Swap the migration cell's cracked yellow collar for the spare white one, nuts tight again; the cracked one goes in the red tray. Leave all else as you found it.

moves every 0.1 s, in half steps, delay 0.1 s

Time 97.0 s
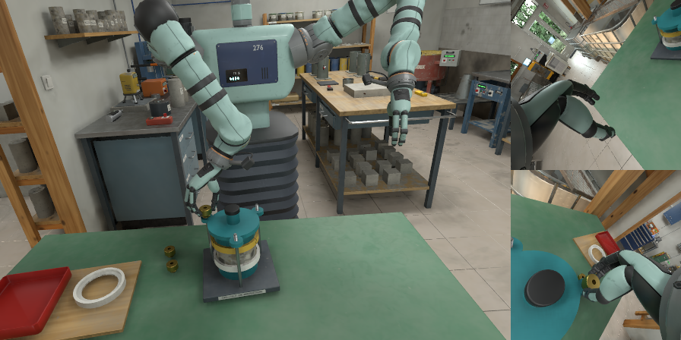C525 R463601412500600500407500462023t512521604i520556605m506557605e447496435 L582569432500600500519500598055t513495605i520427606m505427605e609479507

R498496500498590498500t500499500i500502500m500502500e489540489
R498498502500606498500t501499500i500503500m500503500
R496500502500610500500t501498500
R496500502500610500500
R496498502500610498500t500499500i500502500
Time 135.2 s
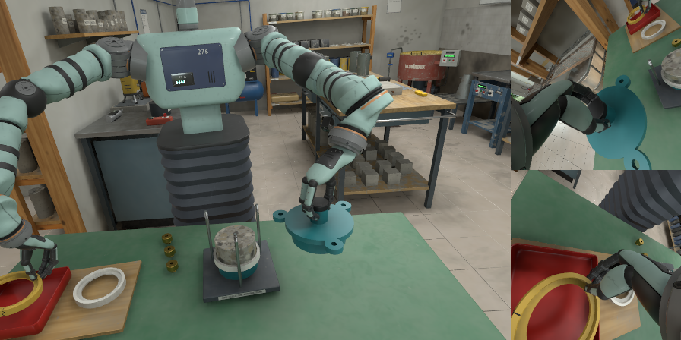C525 R364626391483595473550532580002t512530604i520544605m505543605e359532440 L523578368500600500578500563025t513481605i520443606m505444605e533529453

L503494508
hold
hold
hold
hold
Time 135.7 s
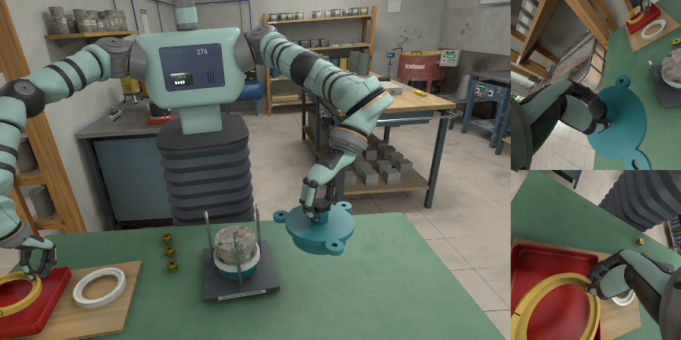C525 R364626390483595473550532580002t512530604i520544605m505543605e358532440 L523578368500600500578500563025t513481605i520443606m505444605e531528453

hold
hold
hold
R493510513499500488500
R486522520497500478500
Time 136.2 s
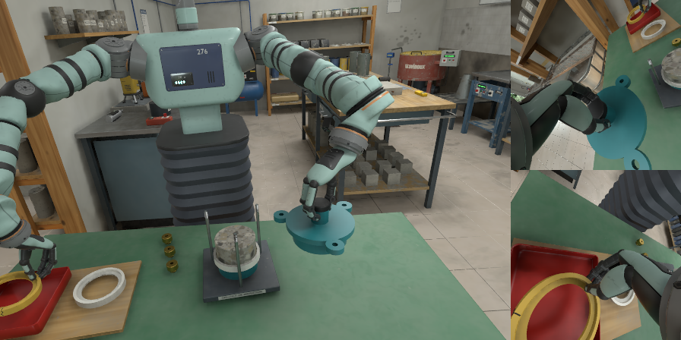C525 R363627391486595473552531580002t512530604i520544605m505544605e357533440 L524578368500600500578500563025t513481605i520443606m505444605e531528453

R484526520495500478500
R488528516496500484500
R493526509497500492500
R500522504
R502516504
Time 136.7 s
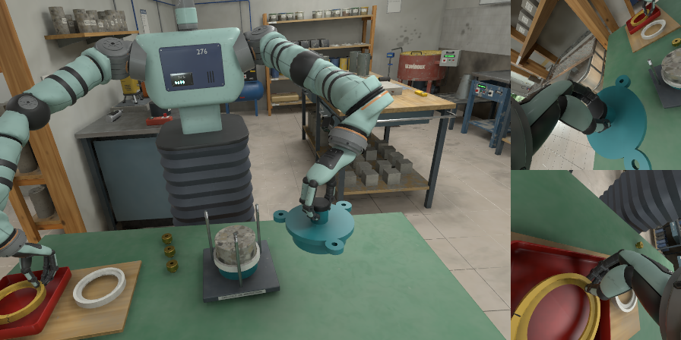C525 R361635394498596471555525579002t512530604i520544605m505544605e357542443 L523578368500600500578500563025t513481605i520443606m505444605e531528453

R502510504
hold
hold
R501498506t498512496i500498499m499493496
R500498504500500500500t499504499i500499500m500497499
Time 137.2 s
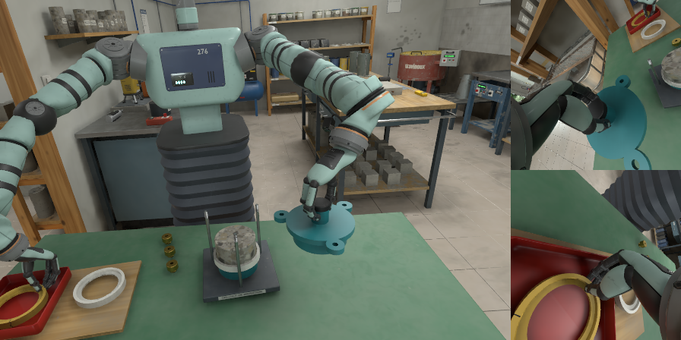C525 R361637394498596470555526579002t512529604i520544605m505543604e358544444 L524578368500600500578500563025t513481605i520443606m505444605e531528453

Rt500499500i500501500m500501500
Ri500502500m501502500
Rt500498500i500502500m500503500 Lt501481495m500509496
Rt500498500i500503500m500503500
Rt500494499i500508500m500507500
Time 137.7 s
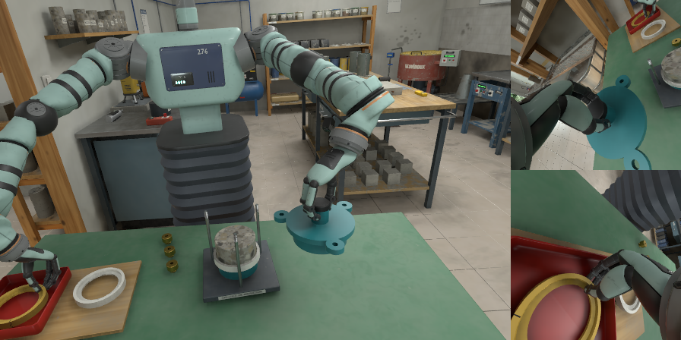C525 R361637394498596471555526579006t512527604i520546605m505546604e359545443 L524578368500600500578500563025t513481605i520443606m505444605e531528453

Rt501491500i500510500m500510501
Rt501491500
Rt501496501m500505501
Rt500502500i500503501m500502500
Ri500503501
Rt500503500
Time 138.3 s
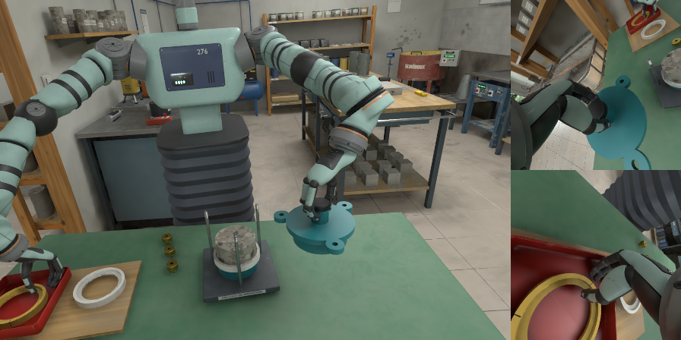C525 R361637393498596471555526579022t513521604i520555605m505556605e359545443 L524578368500600500578500563025t513481605i520443606m505444605e531528453

R503496506
R503492506i501503501
R500468504
R505442505
R528426513500498504500i500499499
R557424521501494508500
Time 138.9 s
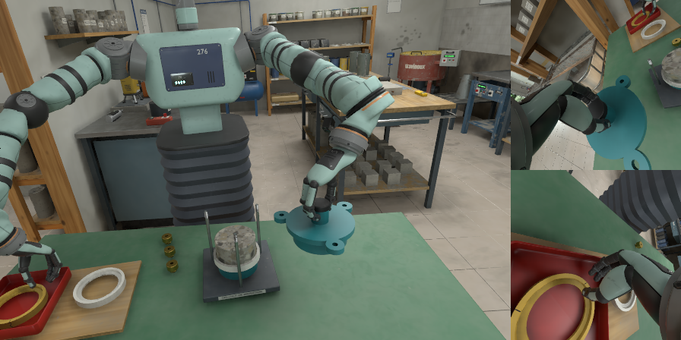C525 R361631393498595470555526579023t513522604i520558606m505556605e354537443 L524578368500600500578500563025t513481605i520443606m505444605e531528453

R590450530503492510500
R617480537503492512500
R625494538501492512500
R617498537501492512500
R594512529501494510500
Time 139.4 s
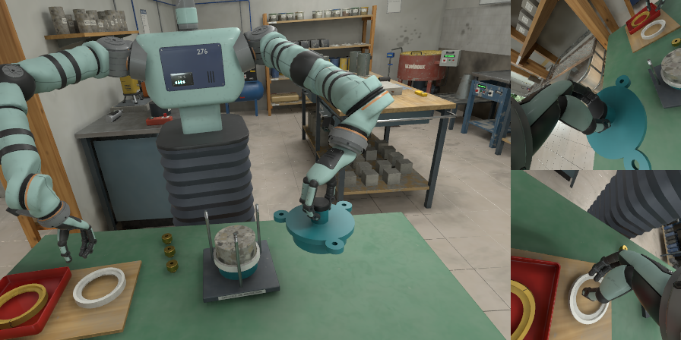C525 R390621402489595471545531583022t513522604i520557605m505556605e359522438 L524578368500600500578500563025t513481605i520443606m505444605e531528453

R565528523501496506500
R534534514
R509530507
R498518504
R496508502
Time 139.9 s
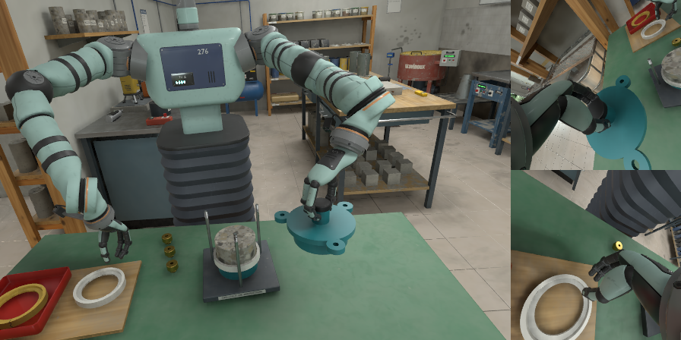C525 R402628406485595471542532585022t513522604i520557605m505556605e367527435 L524578368500600500578500563025t513481605i520443606m505444605e532528453

hold
hold
hold
hold
hold
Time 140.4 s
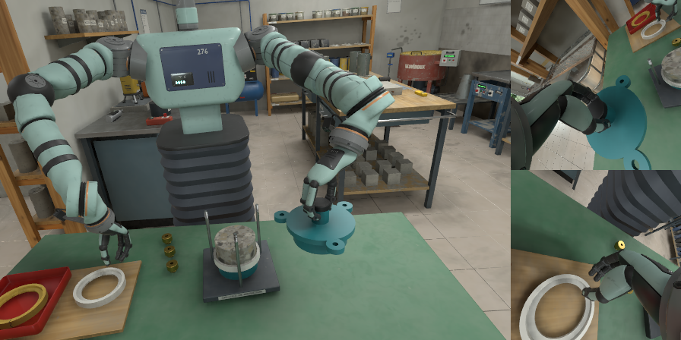C525 R402630406486595471542532585022t513522604i520557605m505556605e367529435 L524578368500600500578500563025t513481605i520443606m505444605e532528453

R498496502
hold
R498498502
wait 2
R498512504
R498528504
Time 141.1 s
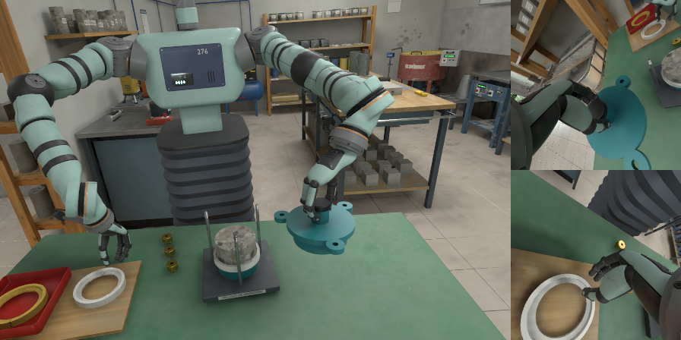C525 R401630405486595471542532585022t513522604i520557605m505556605e367529435 L524578368500600500578500563025t513481605i520443606m505444605e532528453

R500532504
R500528502
R498518504
R500506504
R500500504
